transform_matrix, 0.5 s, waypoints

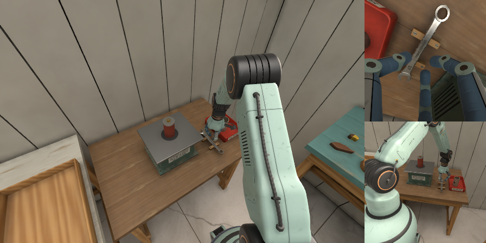R 457 -261 99, 0 0 -100, -6 100 0, 27, tips 0 -32 146, 14 8 147, -14 8 147. Base. Camera 43 171 820, 60 -34 -73, -49 -87 0
matrix: -0.998 -0.056 0.003 0.457 -0.056 0.998 0.001 -0.261 -0.003 0.001 -1.000 0.099; gripper: 0.027; thumb: 0.000 -0.032 0.146; index: 0.014 0.008 0.147; middle: -0.014 0.008 0.147
base: 0.000 0.000 0.000

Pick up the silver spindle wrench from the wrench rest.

matrix: -0.999 -0.044 -0.004 0.470 -0.044 0.999 -0.003 -0.259 0.004 -0.003 -1.000 0.072; gripper: 0.026; index: 0.013 0.008 0.147; middle: -0.013 0.008 0.147
